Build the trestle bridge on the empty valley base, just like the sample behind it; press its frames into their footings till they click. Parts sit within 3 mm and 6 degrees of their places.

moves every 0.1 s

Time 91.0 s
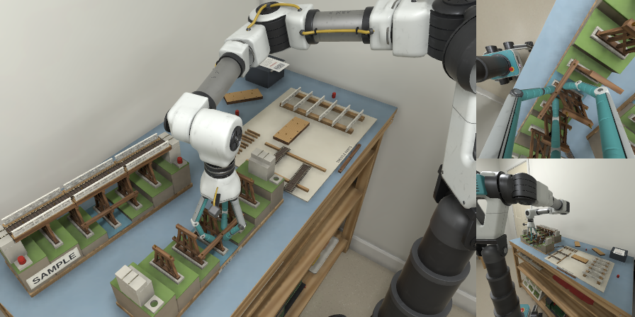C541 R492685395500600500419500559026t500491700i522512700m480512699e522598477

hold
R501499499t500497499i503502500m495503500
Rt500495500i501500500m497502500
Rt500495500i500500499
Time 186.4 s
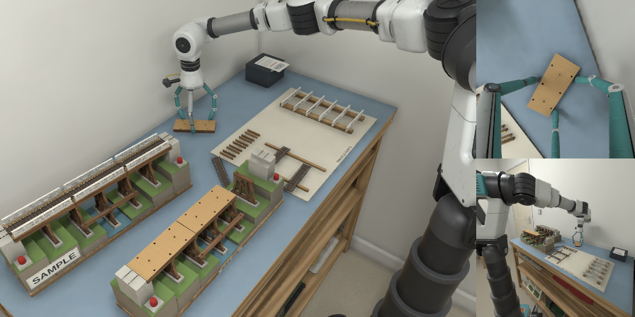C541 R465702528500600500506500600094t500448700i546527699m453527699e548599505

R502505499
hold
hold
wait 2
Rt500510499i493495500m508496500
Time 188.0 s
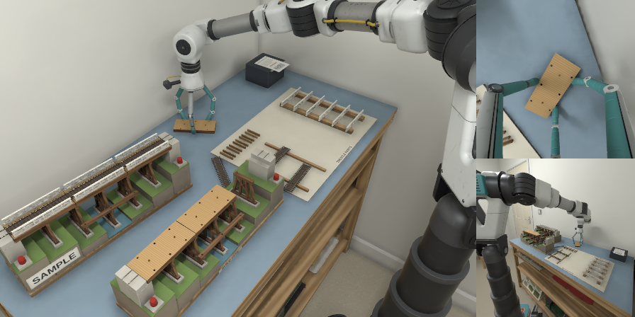C541 R465703528500600500506500600076t500454700i538522700m463521699e548600505

R502493498
R502487496
R505480490500499500500
R508475481500498500500
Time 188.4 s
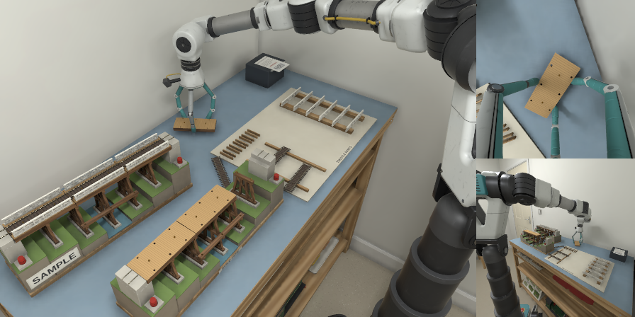C541 R466700527500600500506500600076t500454700i538522700m463521699e549599506

R513472469500495500500
R517471459500492500500
R521469449500487500500
R523468442500483500500
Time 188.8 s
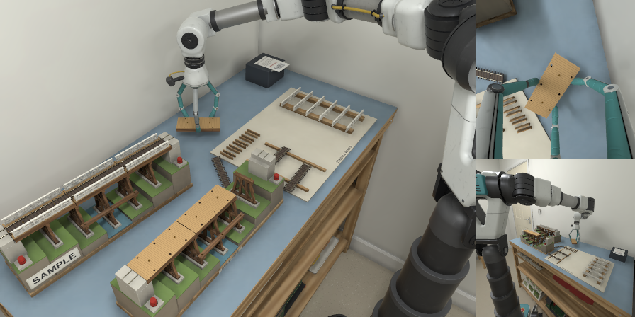C541 R470691514500600500496500600076t500454700i538522700m463521699e556593512

R525467438499480500500
R526466436499479499500
R526466436499479499500
R526466436499479499500
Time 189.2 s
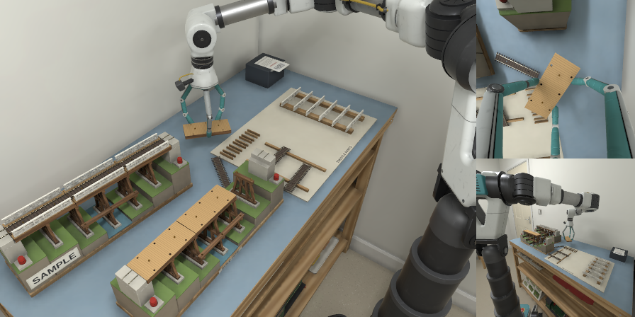C541 R478681495500600500474500596076t500454700i538521700m463520699e562588516

R526467436499479499500
R526467436499478499500
R526467436500478499500e496491499
R525467436500478499500
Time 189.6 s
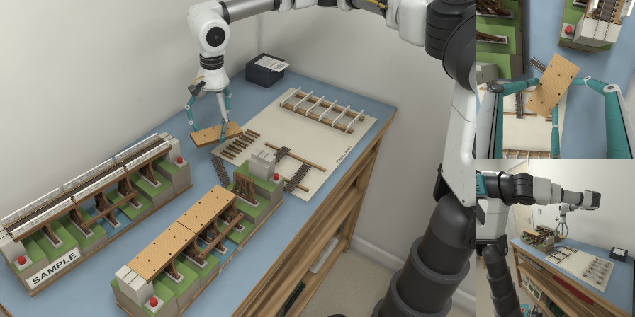C541 R486671475500600500452500587076t500454700i538521700m463520699e563586517

R526468435500479499500
R526471435499479499500
R527476434499479500500
R527481434499479500500
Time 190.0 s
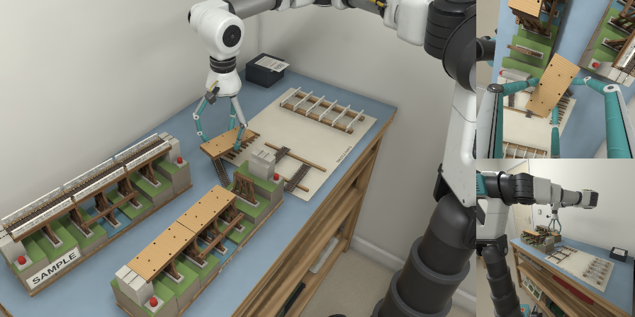C541 R493663454500600500433500574076t500454700i538521700m463520699e559584515

R526487436500482500500
R524492441500485499500
R520498450500490499500
R517502459
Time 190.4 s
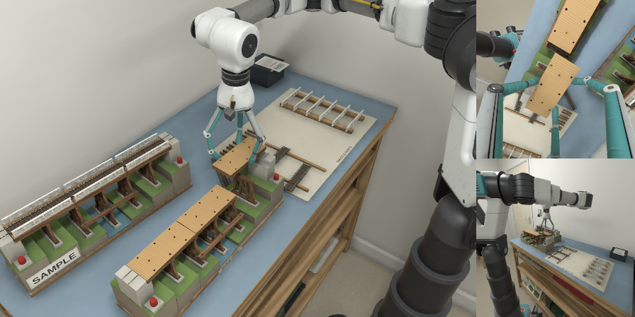C541 R500661436500600500422500562076t500454700i538521700m463520699e551585510

R512506472500497500500
R508508483e495501497
R504507492499499500500
R502504497
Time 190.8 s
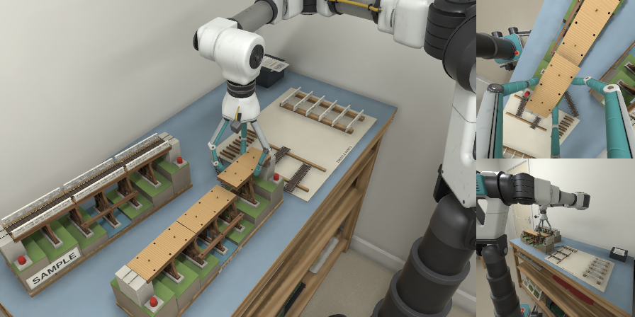C541 R502663431500600500421500561076t500454700i538521700m463520699e547586507

hold
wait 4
R501499499
R501500500
hold
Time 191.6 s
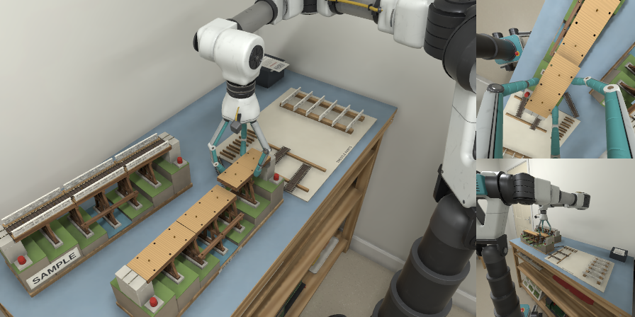C541 R502664431500600499421501561076t500454700i538521700m463520699e547586507

R501499499501500500500
R501499499
hold
hold
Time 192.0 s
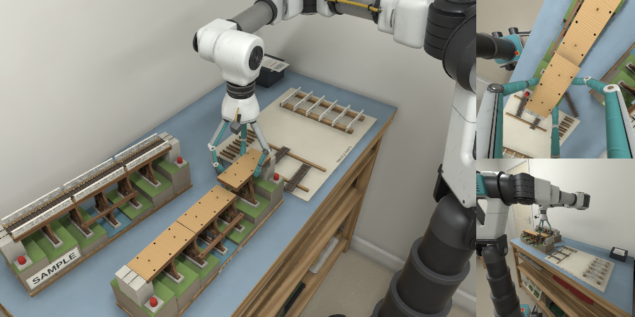C541 R502664431500600500421500561076t500454700i538521700m463520699e547586507

hold
R501500499
R500502500500499499500
R500504500
R500506500
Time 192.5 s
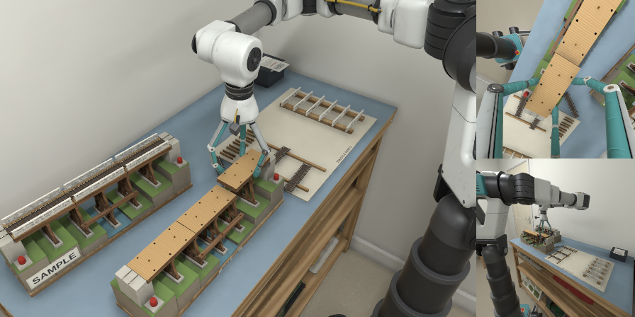C541 R502665431501600500420501560076t500454700i538521700m463520699e547587507

R501506499
R501505499
R501503498
R501503499
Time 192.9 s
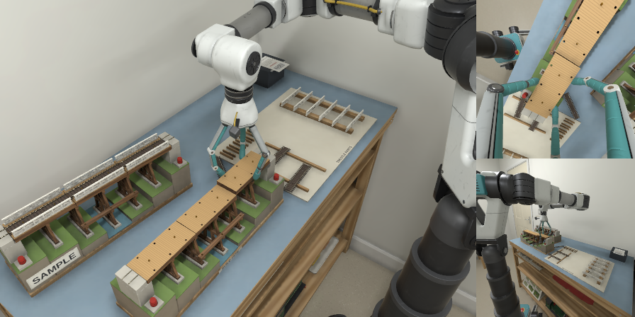C541 R502667431501600500420501560076t500454700i538521700m463520699e546587507

R501502499
R501503499
R501502499
R502503498
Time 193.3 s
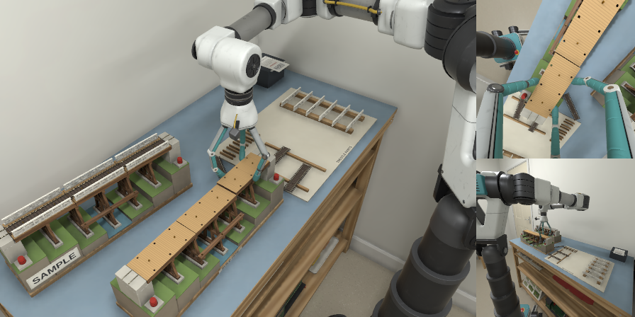C541 R502668431501600500420501560076t500454700i538521700m463520699e546588507

R502502498
R502502499
R501502499
hold
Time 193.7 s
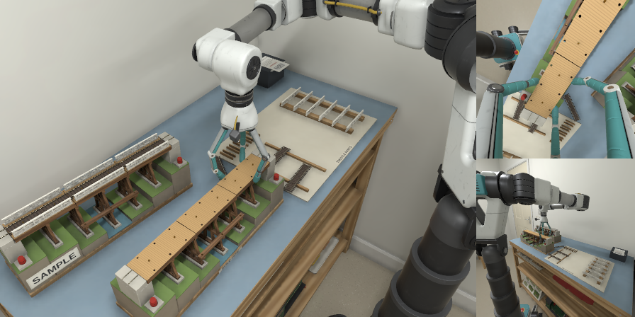C541 R502669431501600500420501560076t500454700i538521700m463520699e546588507

hold
hold
Rt500491500i508505500m492505500
Rt500490500i509505500m491505500
Rt500490500i509505500
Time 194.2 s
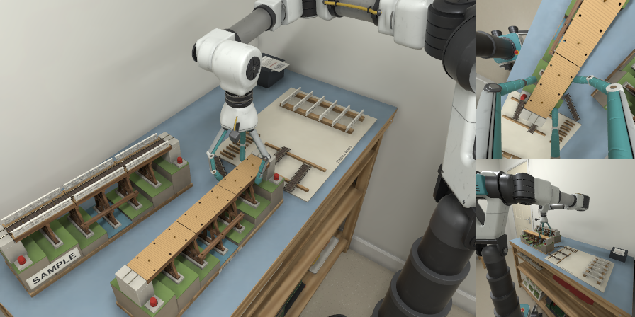C541 R502669431501600500420501560092t500446700i545525700m456524700e546588507

Rt500497500i505503500m494504500
Rt500502500i501501500m498502500
Rt500504500i499500500m500501500
hold
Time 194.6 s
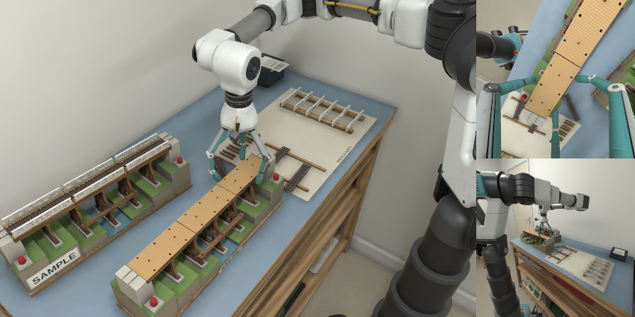C541 R502669431501600500420501560095t500447700i547527700m453527700e546588507

hold
Rt500501499
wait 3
R501491499t500506500i495498500m505497500
R502482500t500511495i490495500m510495500
R505472506t500512489i490494496m511494495
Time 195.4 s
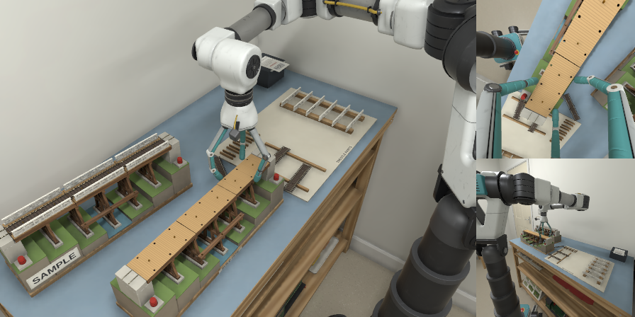C541 R502668431501600500420501560083t500454698i542525700m458524700e546588507

R510468515t500506491i490494485m510494484
R517472531t500493506i490494473m510494472
R525481545t500501502i493496490m506497491
R531494556t500515490i492495504m508495504
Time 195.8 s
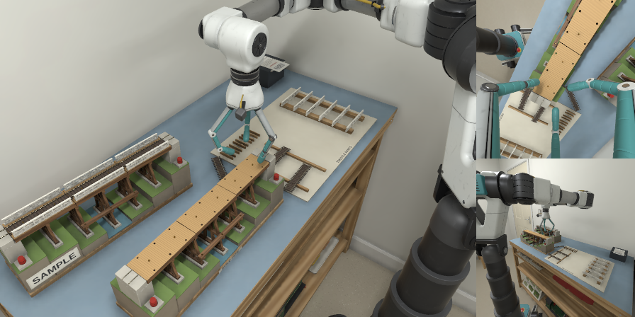C541 R506659439501600500420501560060t500456696i528516678m472516677e555584513

R534506561500500500500t500509484i499499491m501499491
R533522559t500502486i500500487m500500487
R530535554t500499488i503502488m497502488
R526547548t500503488i501501495m499501496
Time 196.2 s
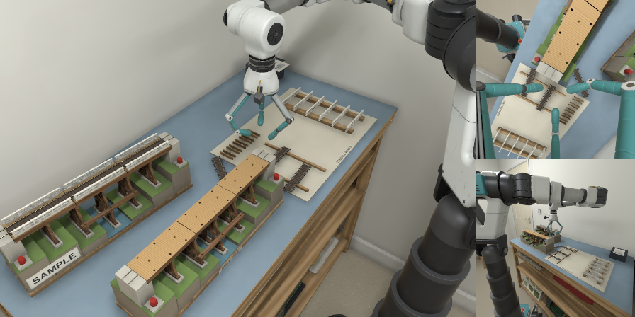C541 R516664458501600499420501560050t500467676i527515671m474515670e576582522

R523555543t500505499i494497497m506497497
R522559540500500501500t500511498i487492491m513492492
R522560538t500502497i498499498m502499498
R520557535t500497495i505503501m495503501
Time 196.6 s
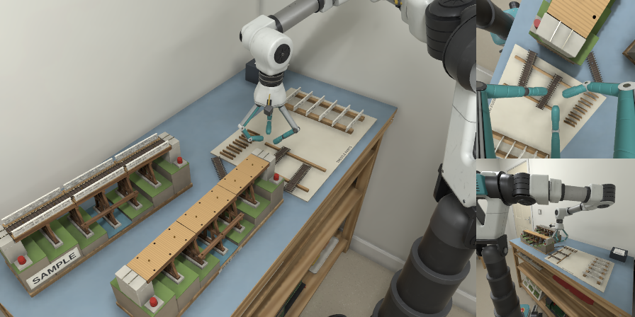C541 R523683471501600499420501560030t500477670i517510664m483510664e587581525

R518553530
R513547523
R510541515
R506532508
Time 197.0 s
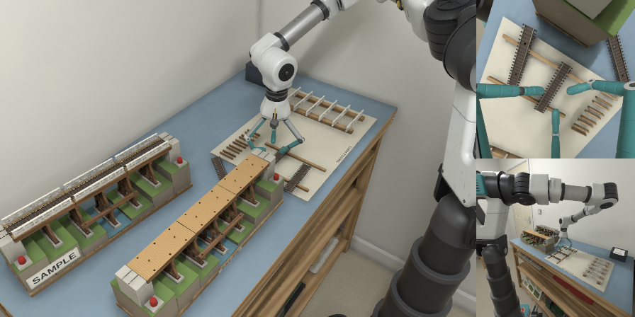C541 R527699480501600499420501560046t500470668i525515668m475515667e590582525

R503523503
R502513500
R501506499
hold
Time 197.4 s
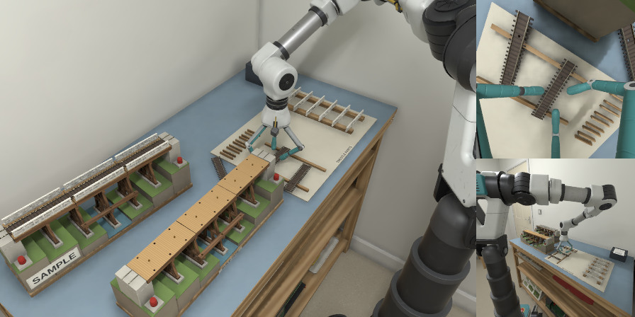C541 R528705481500600499420501560046t500470668i525515668m475515667e588583525

hold
hold
R501499499
R501501499
R501504499
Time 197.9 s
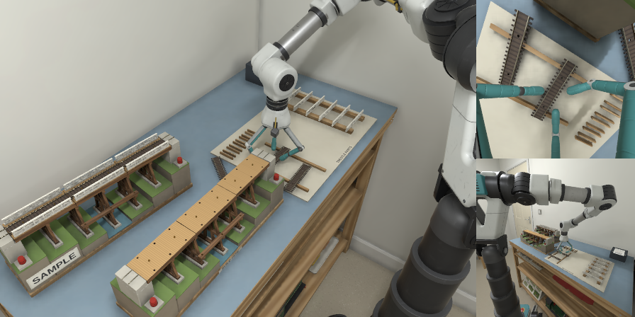C541 R528706481500600499420501560046t500470668i525515668m475515667e588583525

R501506499501501501500
R500506499
R500506499
R500504499
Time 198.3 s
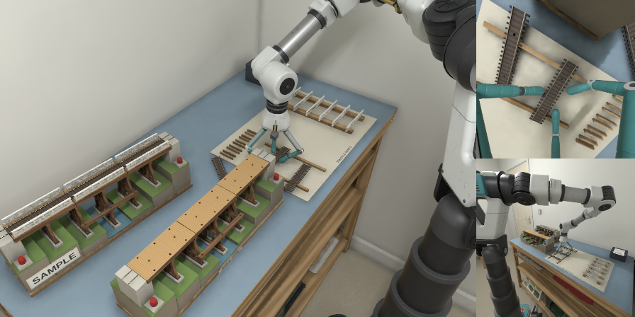C541 R528708481500600500421500561046t500470668i525515668m475515667e587584525

R501503499
hold
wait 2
Ri499499500m501499501
Rt500506500i494497500m505497501
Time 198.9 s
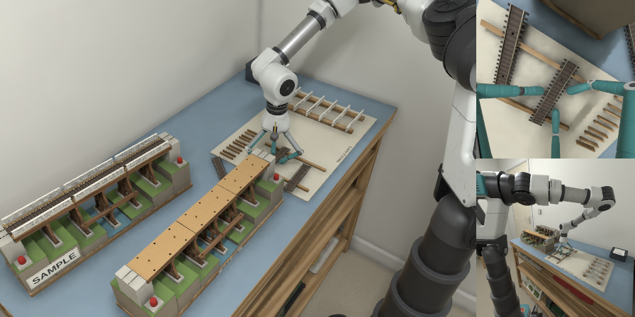C541 R528709481499600500421500561046t500470668i525514668m475514668e586585525

Rt500511500i491495500m509495500
Rt500503498i496498498m504498498
Rt500503497i496497497m505497497
R501499499t500506495i494495495m506495495
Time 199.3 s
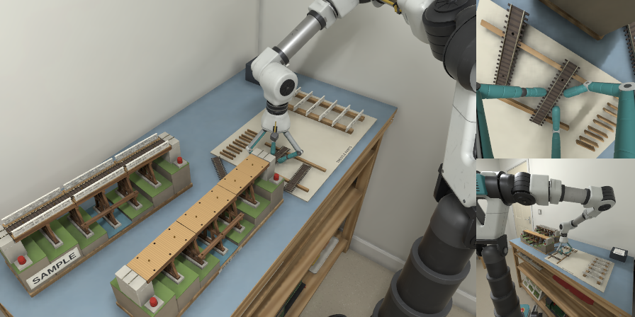C541 R528709481499600500421499561033t500475666i519512666m482512666e586585525

Rt500504498i497497498m503497498
Ri497497500m502497500
Rt500503500i498497500m502498500
Rt500504499i497497499m503497499
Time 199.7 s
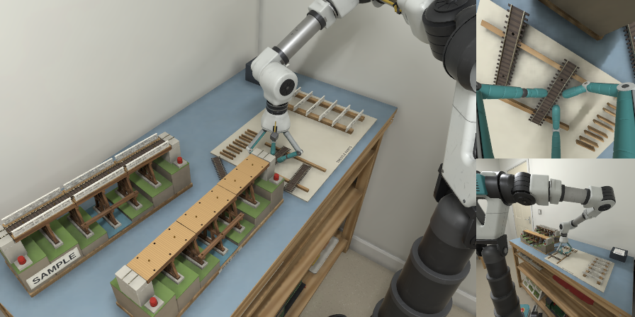C541 R528708481500600500421500561030t500477666i517511666m483511666e586585525

Rt500505499i496497498m504497498
hold
Rt500506498i495496498m505496498
R501498499
